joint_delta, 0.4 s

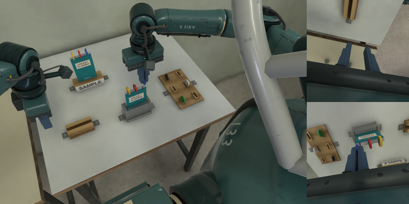R joints 83 8 -82 78 -98 95 -111, 482 21 975, -1 1 -100, 1 100 1, 4. L joints 109 58 -115 103 -87 83 -48, 457 327 984, 1 11 -99, -100 1 -1, 30. Torso joints 420. Base. Camera 53 215 1492, 52 -28 -81, -46 -89 2

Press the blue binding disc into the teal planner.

R499493499494497496501496 L500500500500500500499500
